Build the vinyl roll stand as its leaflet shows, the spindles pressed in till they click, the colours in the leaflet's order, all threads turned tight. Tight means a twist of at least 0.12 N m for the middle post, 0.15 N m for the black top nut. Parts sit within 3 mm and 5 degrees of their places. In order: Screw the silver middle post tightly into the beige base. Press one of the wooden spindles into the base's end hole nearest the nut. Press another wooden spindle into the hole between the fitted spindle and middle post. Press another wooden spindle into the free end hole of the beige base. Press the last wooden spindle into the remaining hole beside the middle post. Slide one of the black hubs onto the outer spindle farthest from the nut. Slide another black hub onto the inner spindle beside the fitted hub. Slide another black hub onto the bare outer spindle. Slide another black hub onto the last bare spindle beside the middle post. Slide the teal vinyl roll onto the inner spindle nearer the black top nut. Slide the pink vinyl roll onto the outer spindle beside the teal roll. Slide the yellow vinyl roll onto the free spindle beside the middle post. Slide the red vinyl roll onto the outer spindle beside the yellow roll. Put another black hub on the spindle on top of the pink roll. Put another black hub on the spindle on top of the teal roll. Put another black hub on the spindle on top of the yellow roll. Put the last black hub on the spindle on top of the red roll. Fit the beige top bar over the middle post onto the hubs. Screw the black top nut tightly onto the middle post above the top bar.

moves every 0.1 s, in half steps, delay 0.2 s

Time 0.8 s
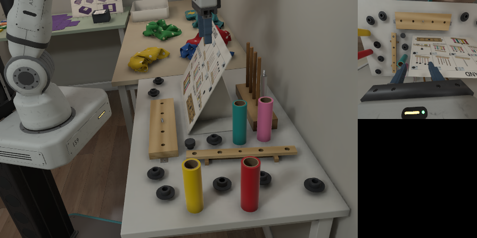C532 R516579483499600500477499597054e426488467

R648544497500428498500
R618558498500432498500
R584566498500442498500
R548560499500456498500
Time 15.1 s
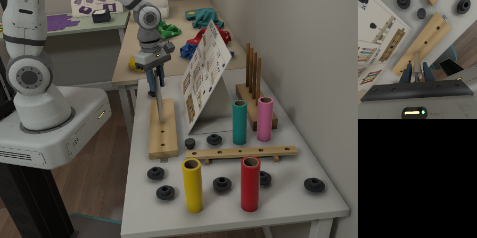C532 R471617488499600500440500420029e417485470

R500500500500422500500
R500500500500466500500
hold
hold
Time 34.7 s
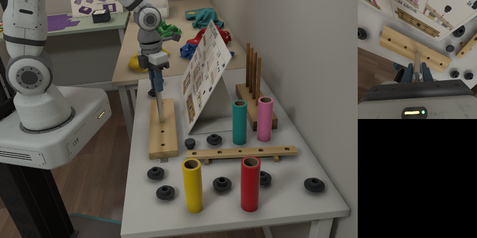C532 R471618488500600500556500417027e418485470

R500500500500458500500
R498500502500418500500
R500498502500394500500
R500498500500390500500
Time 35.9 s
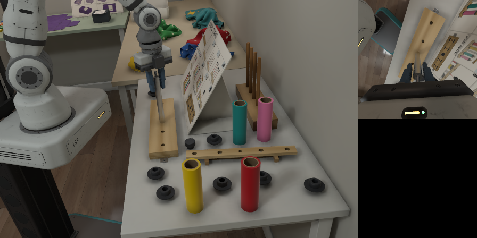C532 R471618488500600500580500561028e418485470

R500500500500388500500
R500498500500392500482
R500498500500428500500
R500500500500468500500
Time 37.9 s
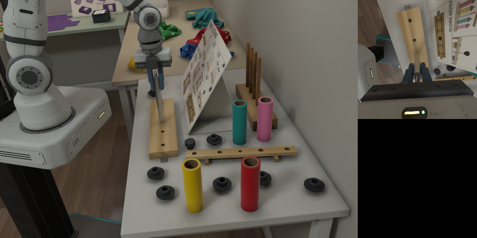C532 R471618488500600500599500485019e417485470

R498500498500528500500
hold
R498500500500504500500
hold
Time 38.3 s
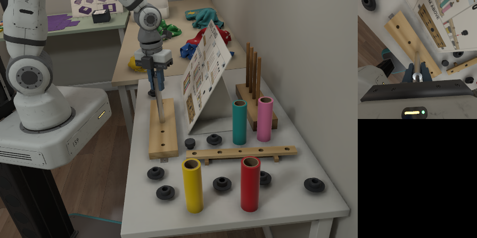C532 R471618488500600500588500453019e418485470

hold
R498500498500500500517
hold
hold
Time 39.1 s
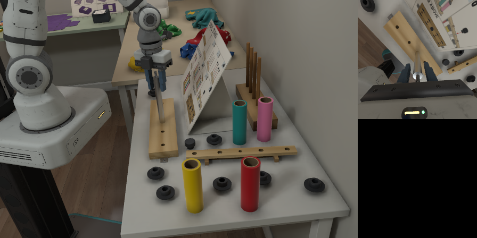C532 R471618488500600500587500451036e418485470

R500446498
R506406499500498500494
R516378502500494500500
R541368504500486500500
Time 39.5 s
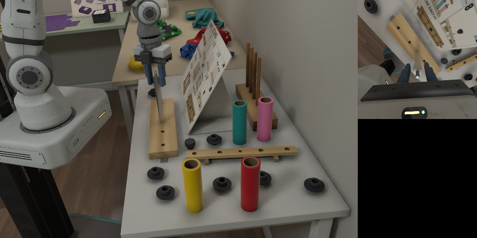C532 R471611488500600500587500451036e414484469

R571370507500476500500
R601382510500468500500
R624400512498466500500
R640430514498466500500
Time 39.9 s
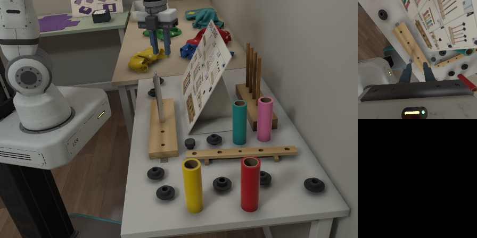C532 R481585489500600500593500462030e403481465

R650464515500466500500
R656500517500466500500
R656532517500468500500
R652558515500468500500
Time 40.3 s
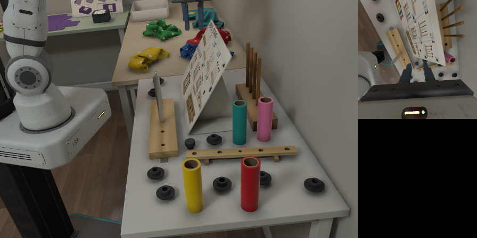C532 R508573493500600500599500485030e419485469

R644580514500470500500
R628590513500472498500
R610590511500476498500
R585576510500480498500
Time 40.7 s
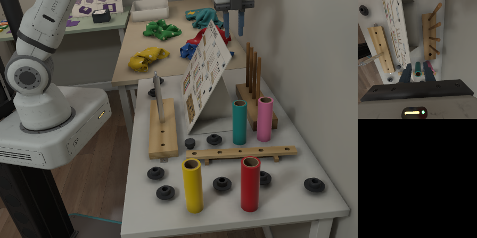C532 R538584496499600500600501506030e447500474

R559556506500486498500
R537538504500492498500
R520522502
R512512501500498500500
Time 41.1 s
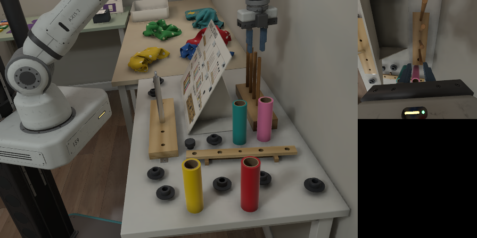C532 R553598498500600500598500518030e464517477

hold
hold
hold
R500538498
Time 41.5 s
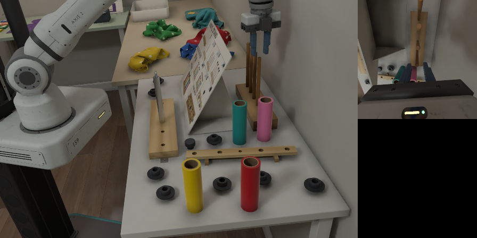C532 R555600498500600500598501519030e467521478

R501576494
R501598494
R502588498
R498570500
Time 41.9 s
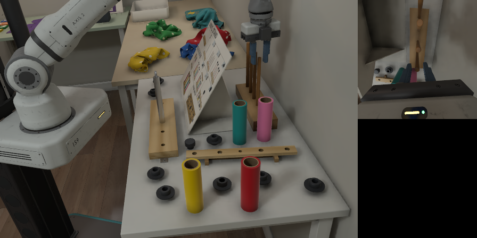C532 R555609498500600500598501519030e468523478

R498550500502500498470
R500526500
R500508500500500500500
hold
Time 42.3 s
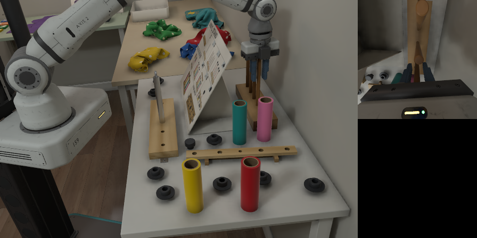C532 R555623497500600500598500519023e471527478

hold
hold
R500494500
R500468500
R498434498
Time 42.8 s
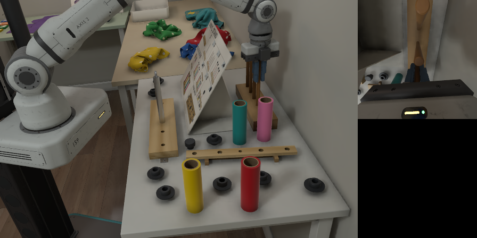C532 R555623498500600500598500519011e472528479

R495408494500498498500
R491400487500494498500
R472410463500482500500
R453420432500468502500
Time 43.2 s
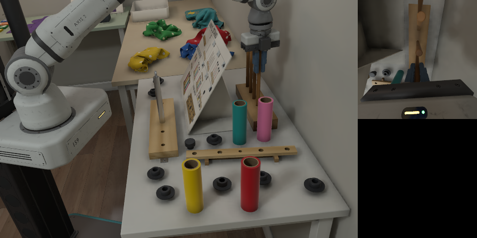C532 R555612497500600500598500520011e469523478

R435422408500458502500
R426420399500452500500
R419420396498448500500
R413426394498446502500
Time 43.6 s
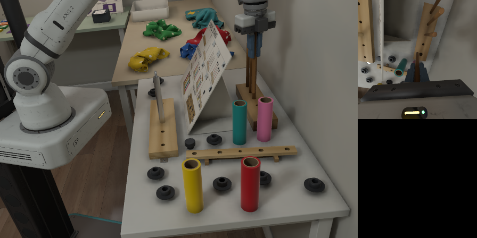C532 R547595485500600500592499538011e459510471

R400444401498442502500
R385470413498438502500
R369506437498436502500
R363540459498438502500
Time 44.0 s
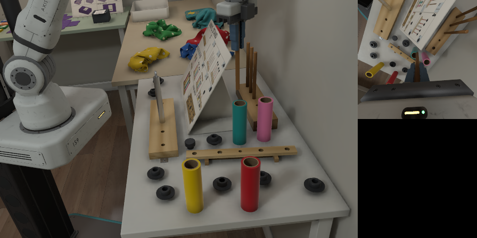C532 R530581464501600501572499569011e441495461

R363568481500442502500
R369582495500446502500
R374586503500450500500
R380584504498452500500
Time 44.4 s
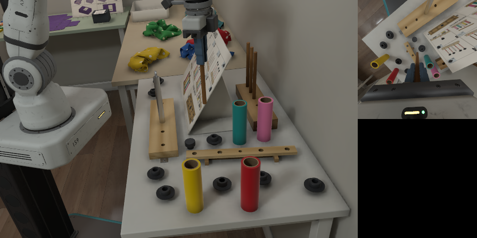C532 R504587454500600500537500593011e421485458

R396576502498460502500
R420568502500468502500
R452556501500480502500
R476544500500490500500
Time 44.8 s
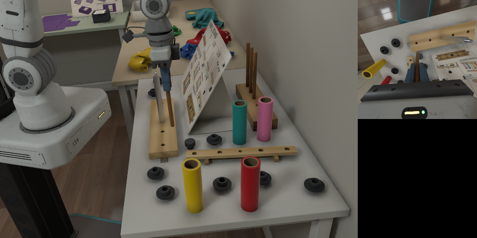C532 R480603454501600500504500600011e410482459

R492530499
R498518500
R500508500
hold
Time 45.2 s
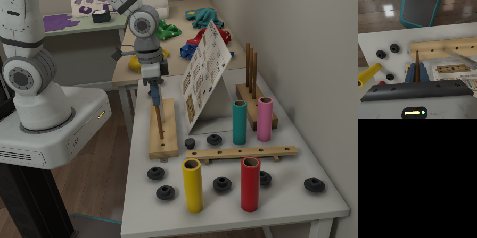C532 R473613454500600500495500600011e413483458

hold
hold
R502502500
R502506500
R500510500
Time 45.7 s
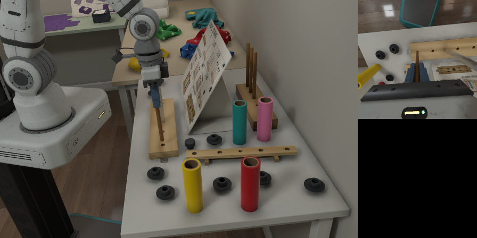C532 R473614454500600500495500600011e414483458

R500512500
R500512500
R500512500
R500512500
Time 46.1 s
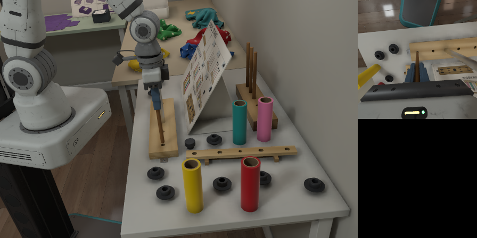C532 R473616454500600500495500600011e415484458

R500512500502500500500
R500512500
R498512500
R498512500
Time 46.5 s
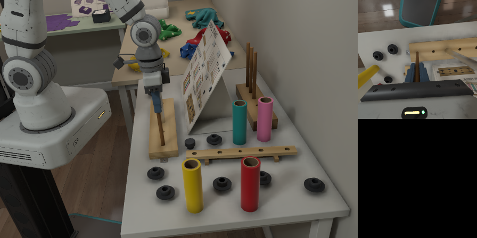C532 R473619454500600501495499600011e418485458

R500512500
R502512500
R500512500
R500512500
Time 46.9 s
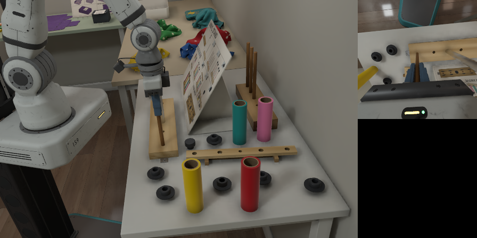C532 R473621454500600501495499600011e420485458

R500512500
R500514500
R500518500
R500522500
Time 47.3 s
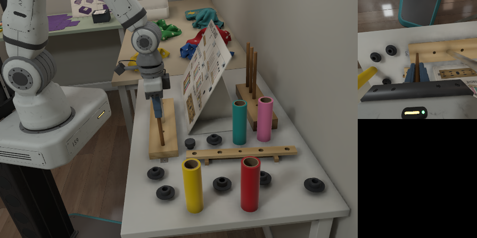C532 R473623454500600501495499600011e422486458

R498526500
R500500500
hold
hold
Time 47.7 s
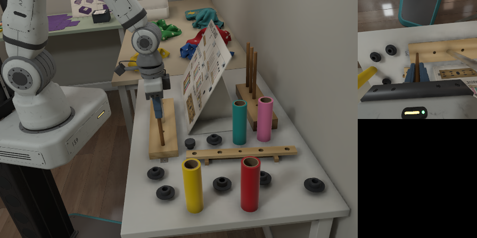C532 R473623454500600500495500600011e423486458

hold
hold
hold
R498498500
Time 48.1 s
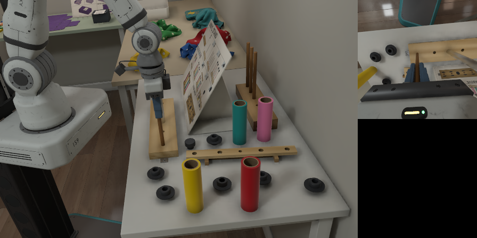C532 R473623454500600500495500600011e422486458

R498496500
hold
hold
R500500500500500500500
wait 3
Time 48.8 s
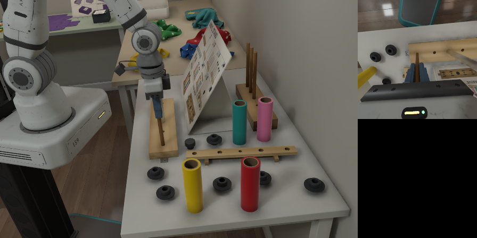C532 R473623454500600500495500600011e422486458

R498500500500500500519
hold
hold
hold
hold
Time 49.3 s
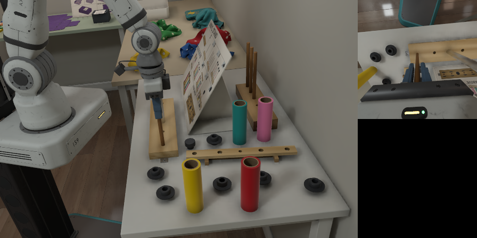C532 R473623454500600500495500600022e422486458

hold
R500484500
R500448500
R502410500
R506386503500504500500
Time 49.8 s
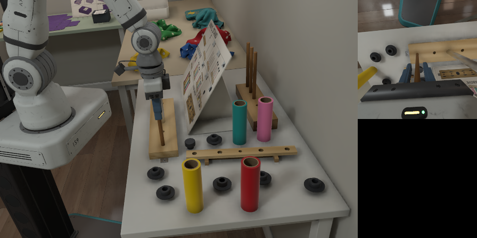C532 R473622454500600500495500600030e421486458

R524388516500510502500
R556412537500524502500
R588436558500536502500
R612446573500548500500
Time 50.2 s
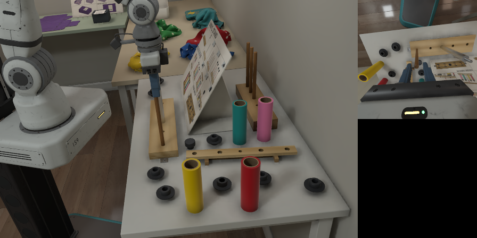C532 R475602456500600501498500600030e405481459

R621446582500552500500
R623444584500554500500
R627446584500554500500
R629450584500556498500
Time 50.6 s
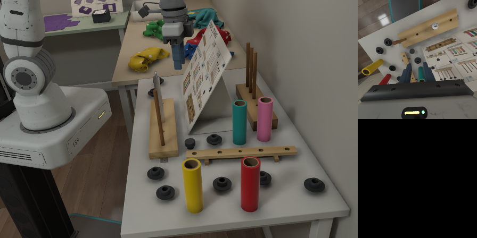C532 R495589469500600500527500596030e415484462

R629462586502556498500
R629484588502560498500
R629514586502562500500
R623550580500562500500
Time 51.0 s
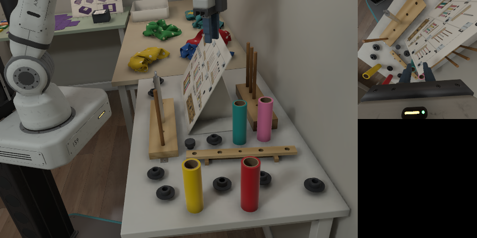C532 R520579487499600499562501579030e433491469

R607572570500558498500
R584582556502548498500
R560572540502536498500
R541554526502524498500
